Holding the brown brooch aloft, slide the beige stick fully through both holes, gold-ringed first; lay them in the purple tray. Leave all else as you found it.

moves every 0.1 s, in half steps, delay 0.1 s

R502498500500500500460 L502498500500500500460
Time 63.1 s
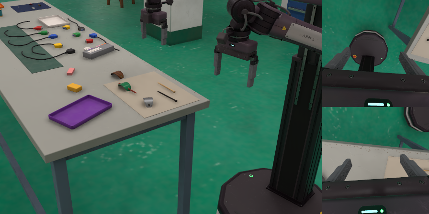C529 R491634640500600500570500429110e532501653 L553621515500600500429500571110e638597515

R502498500500498500460 L506502504500504504460
R502498500498492500460 L510510512498508510460
R500496500496486498500 L514518522494514514500
R498496502496482498500 L516522530492522520460
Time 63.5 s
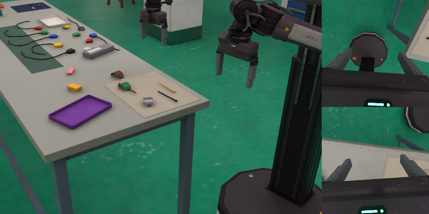C529 R491634640501600499574498433110e532501652 L554623518494600498434498575090e644599515

R496496502496480498500 L516526534492526522460
R496496502494478496500 L518526534492526522460
R496498502494476496460 L518526534490526522463
R496498502494476498465 L516528534490526522500
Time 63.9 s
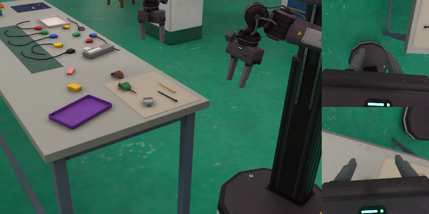C529 R489634641504600495585494447073e531502652 L558629525477597493451494587033e656599509

R496496500494478498500 L514528534490526520500
R496496500494478498500 L514526534490528520500
R496496502492476498500 L514524534490528518500
R496496502492476498500 L514526532490528516500
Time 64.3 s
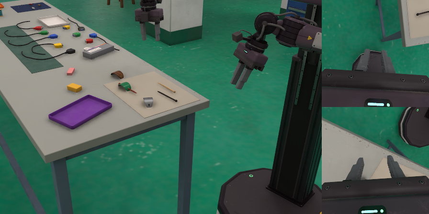C529 R488633641508599491593490464052e530503651 L560635533461592491471497596025e660596493

R496498502494478500500 L512526530490530516500
R494498502494478500500 L510524530492532514500
R496496502492478500500 L508522528492532512500
R498496504492478500500 L508524526492532510500
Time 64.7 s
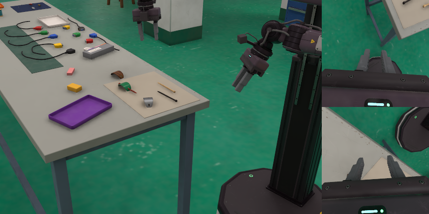C529 R486633641510599488597488479052e529504651 L562641539451587495492502600025e656590481

R498496502492478498500 L506522526492534508500
R496496500492476500500 L504520524492534508500
R496496502492476500500 L500518520494534506500
R496496502492478500500 L498514518498534504500
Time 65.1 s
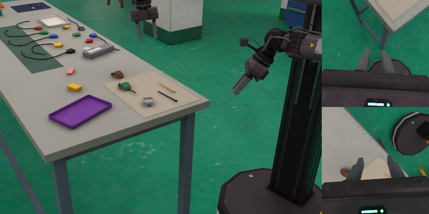C529 R485633642513598484599486498052e527505650 L562646544445584502517509598025e650586475

R496496502492478500500 L498514514500534504500
R496498500492478502500 L496512512500536502500e496494492
R496498500492478502500 L492510508502536500500
R496496502490478500500 L490508506504534500500
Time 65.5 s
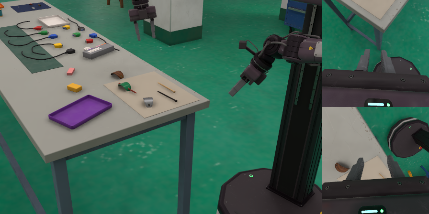C529 R483633642517596480597487518052e526507649 L560649548447583519546510588025e650585473

R496496502490478500500 L490506504506534500500
R498496502492480502500 L488506502508534500500
R498496502492482502500 L488504500510534498500
R498496500492484502500 L488500498510532498500
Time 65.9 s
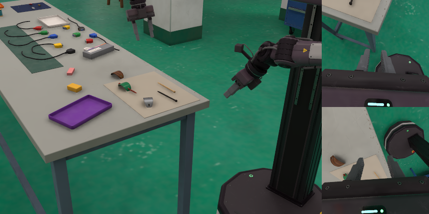C529 R482632642520595476594489532052e525509648 L557651548453581534565506576025e647583472

R500498500494486502500 L490500498510526500500
R500498502496488502500 L492500498510520500500
R502496500496492500500 L496500498506514500500
R504496500498496500500 L498498498504510500500
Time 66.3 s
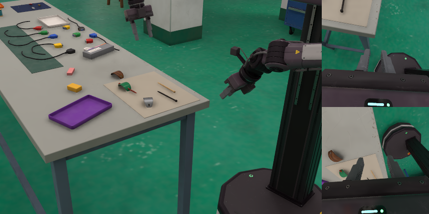C529 R481632642521594474590491542052e524510648 L555651548461578548578500563025e643581470

R504498500 L500498500
hold
hold
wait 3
R506496500 L504498500
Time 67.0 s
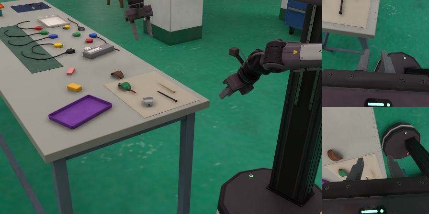C529 R481632642522594474590491543052e523511648 L554651548463578550580499560025e641581470

hold
R506496500
hold
hold
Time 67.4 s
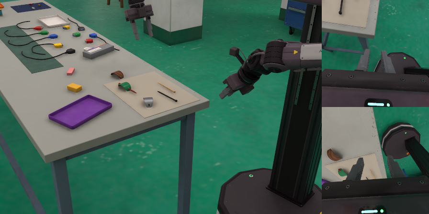C529 R481632642522594474590491543052e524510648 L554651548463578550580499560025e641581470

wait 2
R504496500e500504500 L504498500e494502496
Le494506494
Re502506498 Le496512496
Re502506498 Le496514496
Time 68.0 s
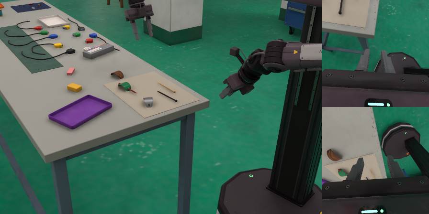C529 R482632643522594474590491543052e524510648 L555651548463578550580499560025e641582469

Re504508498 L502496500e494518494
R502496500e504510498 Le494522494
Re506510498 L502498500e494524494
Re506510496 Le494526494
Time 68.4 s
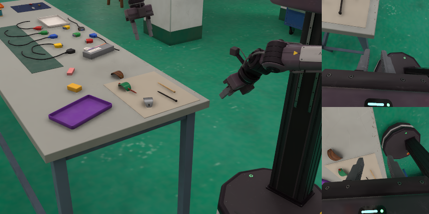C529 R481632642522594474590491543052e525511648 L555651548463578550580500560025e641585468

Re508512496 Le492528494
Re508514496 Le492528492
Re508514496 Le490528492
Re508516494 Le490530494
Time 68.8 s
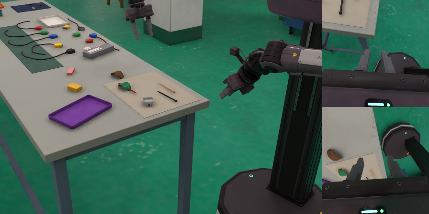C529 R481631643522594474590491543052e528514647 L555651548462578550580500560025e640593465

Re508516494 Le490530494
Re508516494 Le488528494
Re508516494 Le488528494
Re508518494 Le486528494
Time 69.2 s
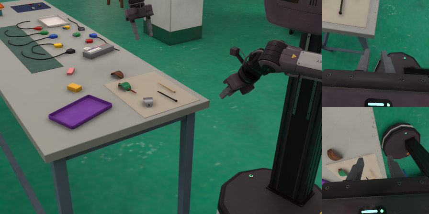C529 R481631642522594474590491543052e530516646 L554651548462578550580500560025e638598464

Re508518492 Le486528494
Re508520492 Le486528494
Re508520492 Le484526494
Re508520490 Le484526496
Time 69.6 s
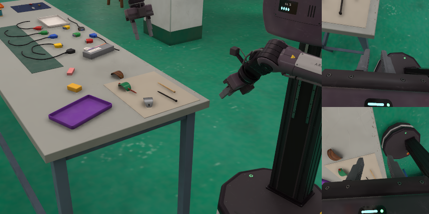C529 R482631642522594474590491543052e533519645 L554651548462578550580500560025e636604463

Re508520490 Le484526496
Re508522490 Le482524496
Re506518490 L502500502e484520496
Re502516492 Le488516498
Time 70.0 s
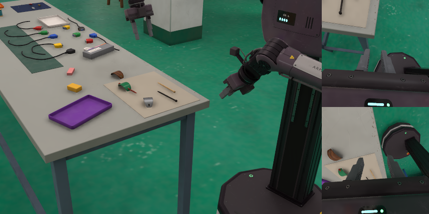C529 R482631643522594474590491543052e536524642 L554651547462578550580500560025e632611461

R502500500e500512494 Le490512498
Re500512496
hold
hold
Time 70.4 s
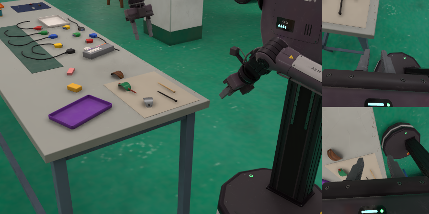C529 R482632643522594474590491543052e537525642 L554651548463578550580499560025e631612461

hold
hold
R494504490498496502500 L490502508
R482512476496490502500 L472500518
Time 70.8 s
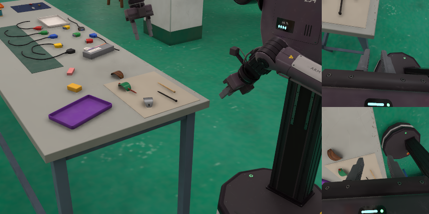C529 R481632642522594474590492544052e537525642 L554651548463578550580499560025e631613461

R466522460492484502500 L446500533500502502500
R453532443490480502500 L425500545
R443536435488476502500 L415500553
R443536433488474504500 L413498553
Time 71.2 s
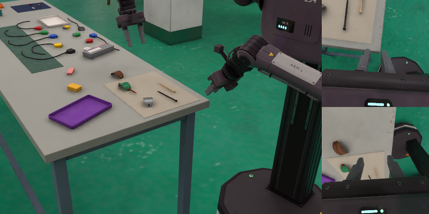C529 R470638630525592470581497558052e526533637 L537651557463578551580500559025e615612471

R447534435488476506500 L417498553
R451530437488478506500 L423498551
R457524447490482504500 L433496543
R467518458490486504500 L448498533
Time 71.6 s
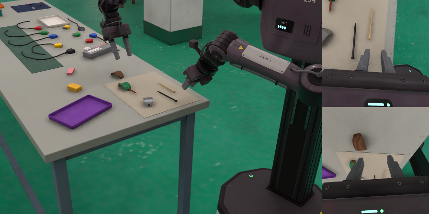C529 R459646616528590467570504571052e515543629 L519651568463578551581500559025e601608484

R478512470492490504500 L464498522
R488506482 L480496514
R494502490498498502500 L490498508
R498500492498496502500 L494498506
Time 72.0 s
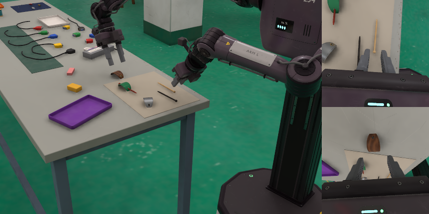C529 R455648612529589465567507574052e513546627 L513651572463578551580500559025e597606489

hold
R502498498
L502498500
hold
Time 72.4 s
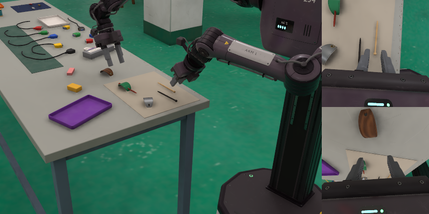C529 R454649611529589465566508575052e512547626 L512651572462578551580500560025e596605490

hold
R492496508502502506500
R478496516502502512500
R468496520502502514500
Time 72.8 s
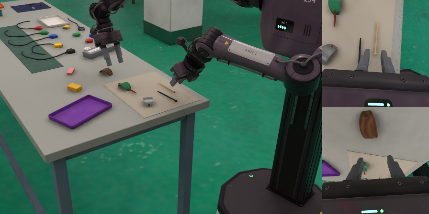C529 R452648612526590465566510575052e512547626 L512651572462578551580500560025e596605490

R462498524504502516500
R466498520504502516500
R476496516502500514500
R486496512502500510500
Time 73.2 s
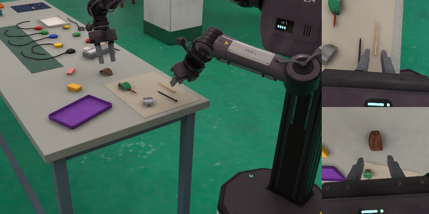C529 R444649616515593467565516574052e512549627 L512651572462578551580500560025e596605490

R492496508502502506500
hold
R504498500
hold
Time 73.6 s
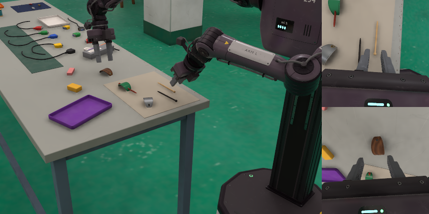C529 R441648618512594467565517574052e512549628 L512651572462578551580500560025e596605490

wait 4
R506496500
hold
hold
hold
R504510498500492500500 L498514506
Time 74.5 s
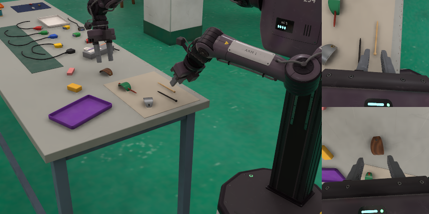C529 R442648618512594468565517574052e512549628 L512651572462578551580500560025e596605490

R502526498500484500500 L494528514500502500500
R502536500500488500500 L494530514
R504536500500492502500 L498528506
R506528500 L502522502500500502500
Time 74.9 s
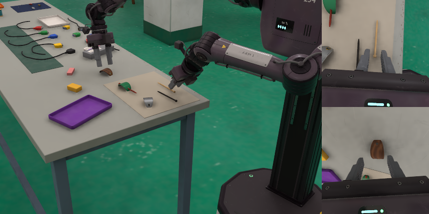C529 R441655618515594469559517579052e509555625 L511657575463578551581500559025e595607493

R506518500 L504516500
R504508500
L504502500
hold
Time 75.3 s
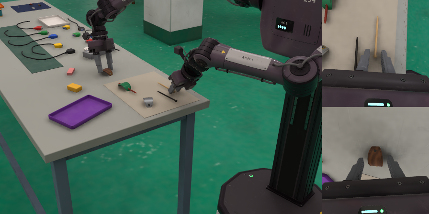C529 R441659618514594469558518580052e509557625 L511660575463577551581500559025e596608493

hold
R506496500500500500460 L502500500500500500476
R506496500500500500460
R504496500500500500460
hold
R504496498500500500460
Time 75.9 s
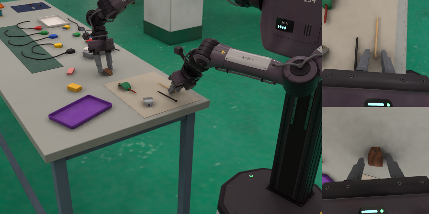C529 R441659618515594469558517580042e509557625 L511660575463577551581500559021e596608493

R506496498500500500465
hold
hold
R504492500 L504496500
R506474496500502502500 L504480498
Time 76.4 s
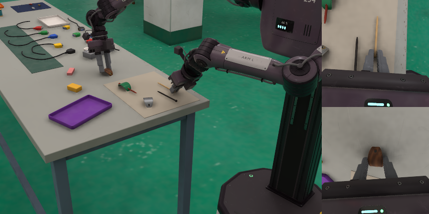C529 R441659618515594469558517580032e509557625 L511660575463577551581500559008e596608493

R510456486500504504500 L502464494500502502500
R522456466498508506500 L496462478498504506500
R535466450498512510500 L490466460498506510500
R541474438498516512500e538450530 L487472446496508512500
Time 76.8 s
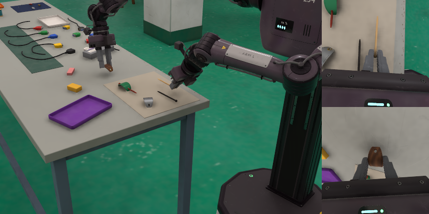C529 R444652613510594467561521577032e514546631 L510654571461577551582503557008e596605489

R545480427496520514500e542456533 L485476436496512516500e506478460
R549482421494522516500e543474545 L481480426494514518500
R549482419492522518500e541484543 L479482422494512520500
R551484417490520516500 L479482424494512520500
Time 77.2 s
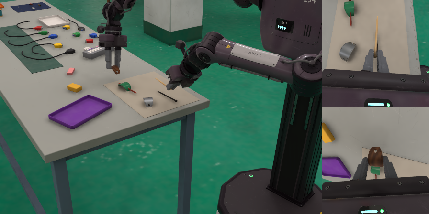C529 R453648598495593464568529567032e522539638 L506650558458575551585514550008e598602482

R551484417490520516500 L481482422492512518500
R549484417490520516500 L479482422492512518500
R549484417488520516500 L479482422492512520500
R549484417488522516500 L479484422492512520500
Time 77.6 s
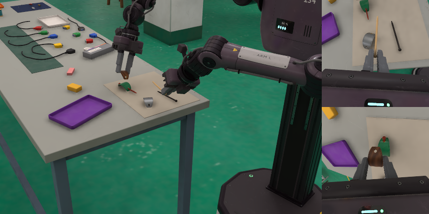C529 R464645580478589460574543553032e529537644 L501646541452571551587529541008e602598473

R551484419488522516500e496512504 L481484422492512518500
R549484421486520516500 L483484426492510518500
R545486425486516514500 L483484434492508516500
R539486434488514512500 L487488446494508514500
